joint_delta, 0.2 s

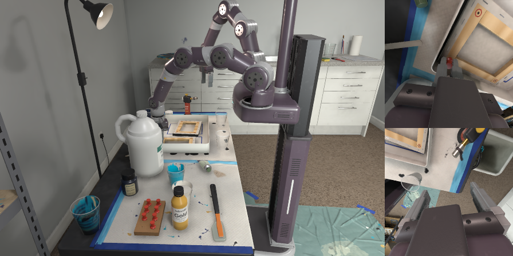R joints 44 21 20 107 0 32 -75, 320 -439 241, 1 -1 -100, 52 -86 1, 94. L joints -16 63 18 67 0 30 -51, 513 58 50, 1 0 -100, -92 -39 -1, 13. Torso joints 763. Base. Camera 152 1191 648, 15 -90 -41, -99 -15 -2

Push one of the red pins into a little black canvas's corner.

R496502499497498503505500 L502527500481501494497487 T499 B500500500
